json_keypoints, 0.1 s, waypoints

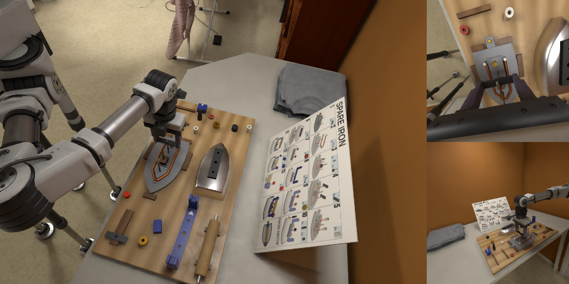R 566 62 102, 0 -1 -100, 100 -1 0, 61. Base. Camera 786 -374 752, -10 59 -80, 96 27 7
{"arm": {"points": [565.2, 62.7, 222.1, 525.0, 62.4, 102.0, 606.2, 61.5, 102.2]}, "base": [0.0, 0.0, 0.000]}

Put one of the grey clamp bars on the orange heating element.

{"arm": {"points": [566.0, 61.0, 182.8, 530.4, 61.8, 62.9, 601.0, 61.6, 62.7]}, "base": [0.3, -0.2, 0.001]}
